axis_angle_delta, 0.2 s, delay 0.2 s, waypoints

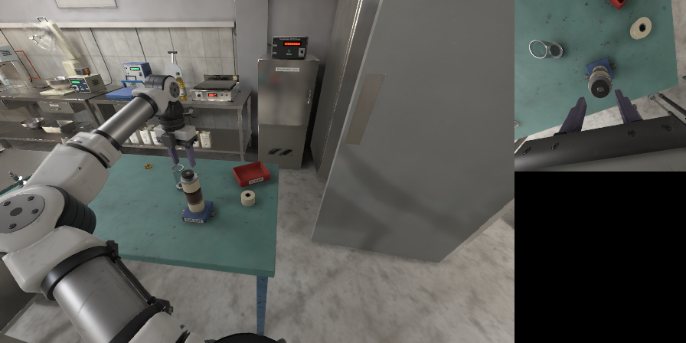R 794 152 255, 0 -1 -100, -40 -91 1, 52. Base. Camera 256 -12 593, 79 -12 -60, -14 -99 0

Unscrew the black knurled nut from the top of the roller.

position: 0.0 0.0 -0.3; rotation: 0.00 0.00 -1.00 49.1
base: 0.0 0.0 0.0
